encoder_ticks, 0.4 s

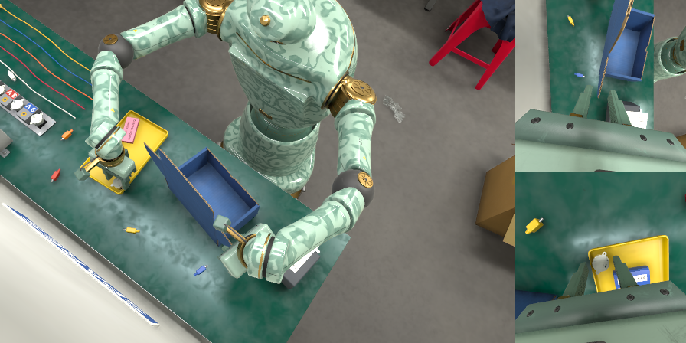R joints 107 26 -78 75 -138 113 3, 679 -155 42, 17 2 -99, 15 -99 1, 46. L joints 128 30 -81 48 -121 141 -128, 653 236 234, -7 -38 -92, -98 20 -1, 30. Torso joints 136. Base. Camera 808 322 1078, -36 -17 -92, -60 79 9
3266,2345,1156,2906,473,3328,2078,46,3509,2389,1130,2590,674,3648,590,30,136,0,0,2048

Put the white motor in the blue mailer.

3254,2349,1156,2909,471,3318,2083,36,3510,2388,1129,2589,674,3649,589,30,136,0,0,2048
